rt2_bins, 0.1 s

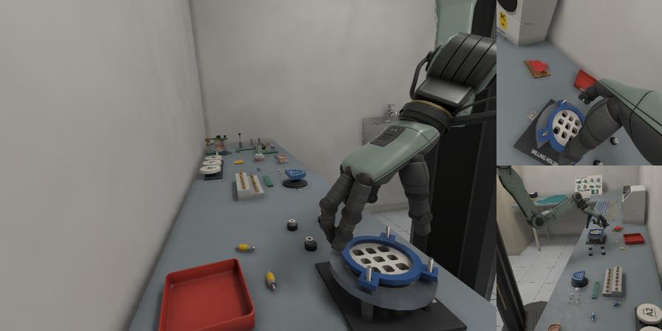R 615 163 115, 0 0 -100, 92 -40 0, 115, tips 20 -13 148, 31 125 149, 8 125 150, -13 48 80. Camera 929 355 317, -44 -86 -25, -88 48 -8

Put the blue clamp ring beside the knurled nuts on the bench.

0 128 128 121 128 128 128 0 128 128 128 128 128 128 128 128 128 128 128 128
